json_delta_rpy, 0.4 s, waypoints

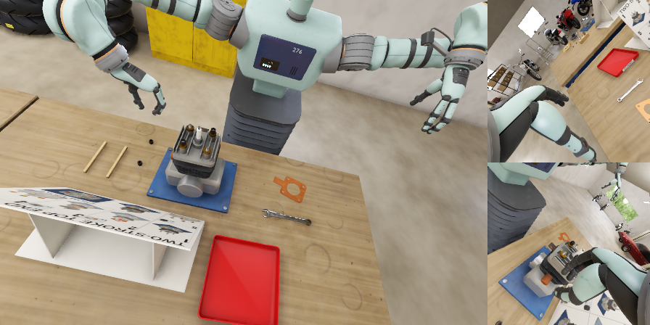R 468 -326 267, 1 -1 -100, -2 100 -1, 22, tips 13 22 104, 20 57 105, 5 57 105. L 391 328 397, 0 0 -100, -100 0 0, 81, tips 13 10 103, 18 -89 104, 3 -90 105. Base. Camera 868 -107 665, -60 8 -79, -14 97 20

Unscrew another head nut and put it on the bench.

{"right": {"position": {"x": -17.1, "y": 158.8, "z": -0.5}, "rotation": {"roll": -0.1, "pitch": 0.4, "yaw": -0.5}, "thumb": {"thumb_x": 0.1, "thumb_y": -0.5, "thumb_z": 0.0}, "index": {"index_x": 0.5, "index_y": -0.3, "index_z": 0.0}, "middle": {"middle_x": 0.0, "middle_y": 0.1, "middle_z": 0.0}}, "left": {"position": {"x": 0.4, "y": 0.7, "z": -0.3}, "rotation": {"roll": -0.1, "pitch": 0.0, "yaw": 0.0}}}
